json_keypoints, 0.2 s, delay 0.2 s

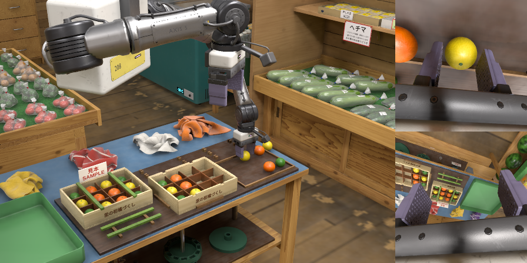R 537 -313 608, 0 0 -100, 0 -100 0, 94. L 353 426 51, 0 0 -100, -50 -87 0, 48. Base. Camera 901 -1306 1019, -36 82 -44, 92 40 0
{"right": {"points": [536.7, -312.9, 728.2, 536.7, -255.9, 608.2, 536.7, -369.9, 608.2]}, "left": {"points": [352.3, 425.9, 171.1, 335.6, 396.5, 51.1, 369.5, 455.4, 51.2]}, "base": [0.0, 0.0, 0.000]}

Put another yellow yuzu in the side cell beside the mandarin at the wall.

{"right": {"points": [536.7, -313.0, 728.2, 536.7, -256.0, 608.2, 536.7, -370.0, 608.2]}, "left": {"points": [352.4, 426.0, 171.1, 338.4, 401.4, 51.1, 366.6, 450.8, 51.1]}, "base": [-0.1, -0.2, 0.000]}
